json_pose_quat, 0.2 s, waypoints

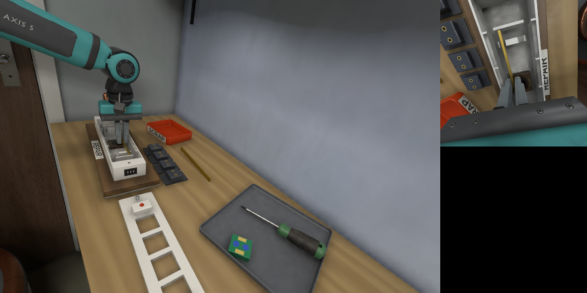R 577 195 63, 0 0 -100, -98 -20 0, 8. Camera 584 -435 389, 43 78 -45, 90 -39 19
{"arm": {"position": [0.577, 0.195, 0.063], "rotation": [0.001, 0.775, -0.632, 0.001], "gripper": 0.008}}

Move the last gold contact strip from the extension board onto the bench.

{"arm": {"position": [0.577, 0.196, 0.063], "rotation": [-0.002, 0.775, -0.632, 0.003], "gripper": 0.000}}
